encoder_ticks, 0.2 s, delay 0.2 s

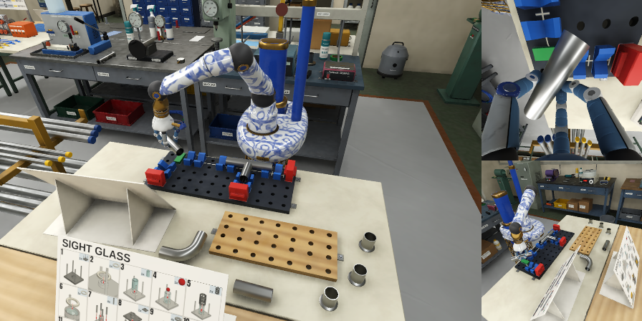R joints 4 41 -61 99 34 60 -40, 364 -360 122, -8 -9 -99, 83 -56 -1, 24, tips 0 -45 152, 7 3 147, -7 3 146. Torso joints 537. Base. Camera 1297 224 818, -77 -21 -60, -25 97 -1
2089,2520,1354,3178,2433,2731,1587,24,0,-45,152,7,3,147,-7,3,146,537,0,0,2048

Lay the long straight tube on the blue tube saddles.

1963,2445,1354,3284,2344,2723,1518,9,0,-20,147,-2,-12,138,2,-12,137,537,0,0,2048
